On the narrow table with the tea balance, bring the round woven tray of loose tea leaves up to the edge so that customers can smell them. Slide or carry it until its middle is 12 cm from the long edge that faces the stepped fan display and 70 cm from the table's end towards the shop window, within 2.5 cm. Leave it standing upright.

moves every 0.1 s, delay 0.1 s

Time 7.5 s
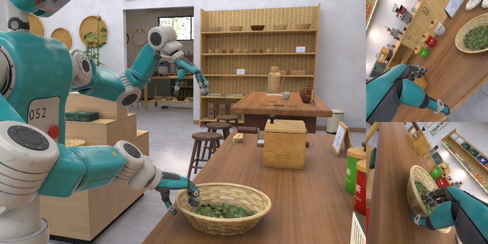C510 R496572409531594516583465543029t510511582i513550583m503549583r492550581l482551572e444533350 L501522473500600500404500528064t510508581i514431582m503430583r492430580l481431568e452522501

R485461496e501477486
R484452496e503471486
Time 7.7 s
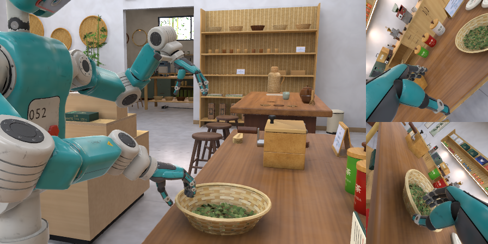C510 R493563408531594516583465543028t510512582i513550583m503549583r492550581l482551572e444528346 L501522473500600500404500528064t510508581i514431582m503430583r492430580l481431568e452522501

R487450497e504470489
R491459498e504475494
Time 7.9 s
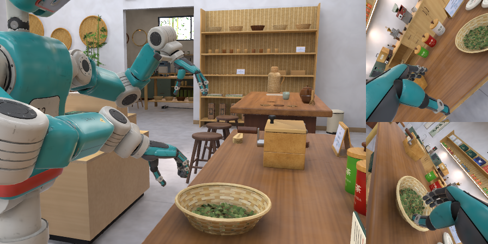C510 R490552408531594516583465543028t510512582i513550583m503549583r492550581l482551572e445522344 L501522473500600500404500528064t510508581i514431582m503430583r492430580l481431568e452522501

R495473499
R497486499
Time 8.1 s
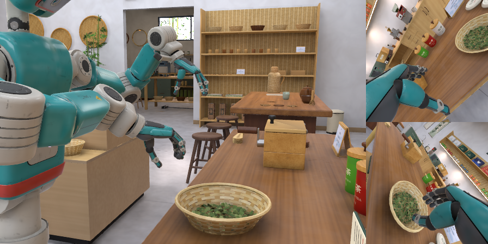C510 R489546408530594516583466543028t510512582i513550583m503549583r492550581l482551572e445518343 L501522473500600500404500528064t510508581i514431582m503430583r492430580l481431568e452522501

hold
hold
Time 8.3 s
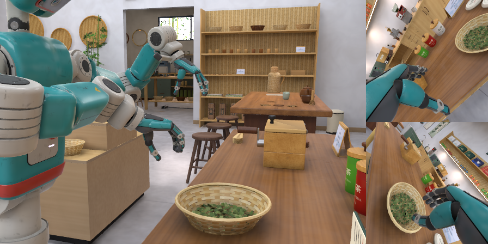C510 R489544407530594516583465543028t510512582i513550583m503549583r492550581l482551572e445517343 L501522473500600500404500528064t510508581i514431582m503430583r492430580l481431568e452522501

hold
hold
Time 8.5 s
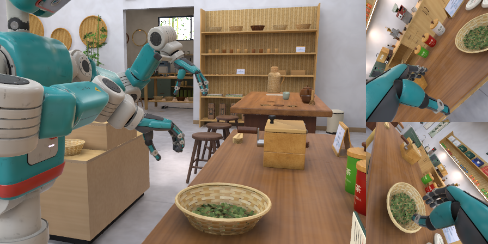C510 R489544407530594516583465543028t510512582i513550583m503549583r492550581l482551572e445517343 L501522473500600500404500528064t510508581i514431582m503430583r492430580l481431568e452522501

hold
hold
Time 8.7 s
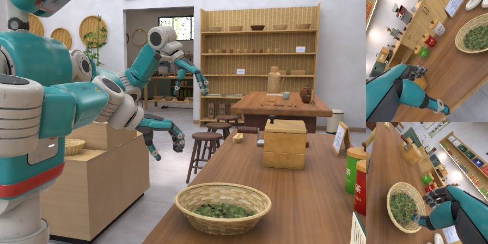C510 R489544407530594516583465543028t510512582i513550583m503549583r492550581l482551572e445517343 L501522473500600500404500528064t510508581i514431582m503430583r492430580l481431568e452522501

hold
hold
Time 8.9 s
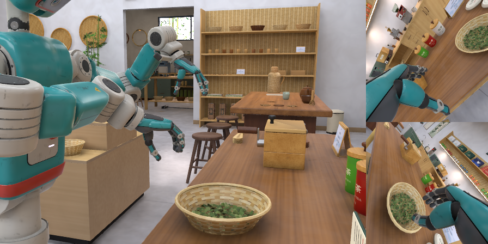C510 R489544407530594516583465543028t510512582i513550583m503549583r492550581l482551572e445517343 L501522473500600500404500528064t510508581i514431582m503430583r492430580l481431568e452522501

hold
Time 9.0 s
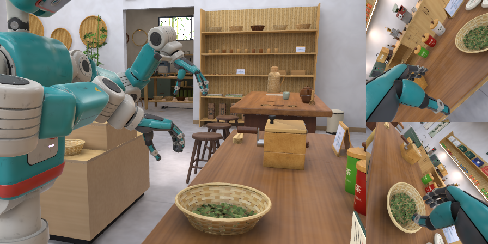C510 R489544407530594516583465543028t510512582i513550583m503549583r492550581l482551572e445517343 L501522473500600500404500528064t510508581i514431582m503430583r492430580l481431568e452522501

hold
hold
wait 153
done
